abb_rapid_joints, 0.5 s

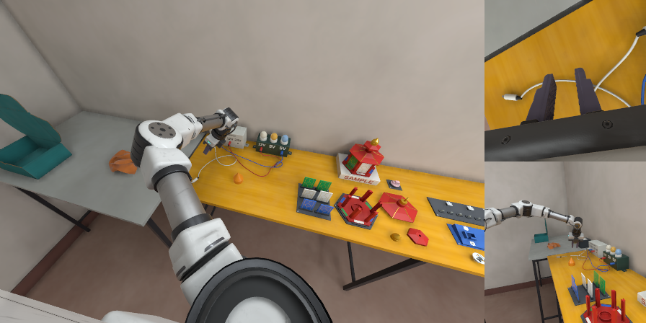R joints -51 102 119 74 -81 -78 82, 823 306 81, 1 51 -86, 95 -26 -15, 25. Torso joints 642. Camera 248 16 654, 67 14 -72, 20 -98 0
MoveAbsJ [-50.6,102.3,118.5,74.3,-81.0,-77.8,81.9], vmax, fine, tool0;
g_MoveTo 25.1;
Set_torso [641.5];

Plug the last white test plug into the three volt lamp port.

MoveAbsJ [-49.6,100.3,117.7,68.0,-89.8,-88.8,54.3], vmax, fine, tool0;
